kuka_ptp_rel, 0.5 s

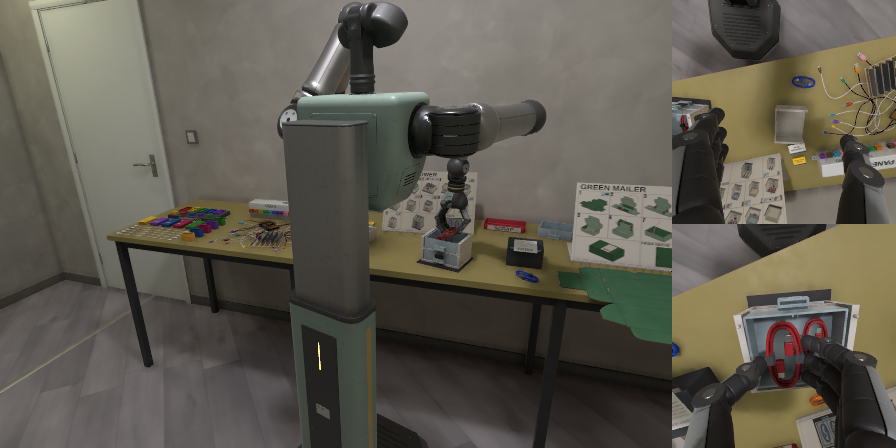R joints 92 17 -112 88 -66 4 72, 540 -65 134, 0 4 -100, 1 100 4, 40, tips 0 -28 145, 23 28 147, 0 29 147, -23 26 146. L joints 153 -17 146 132 32 28 81, 402 330 336, 0 1 -100, 0 100 1, 126, tips 0 76 145, 23 -74 147, 0 -74 147, -23 -74 147. Torso joints 829. Base. Camera -846 -594 659, 75 58 -32, 60 -80 -4

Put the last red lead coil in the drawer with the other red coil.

R: PTP_REL {A1 -3.44, A2 -0.74, A3 -1.20, A4 -3.64, A5 2.96, A6 -1.34, A7 -2.96}
R: GRIP(24.7)
L: PTP_REL {A1 0.05, A2 -0.03, A3 -0.01, A4 0.08, A5 0.00, A6 -0.04, A7 -0.04}
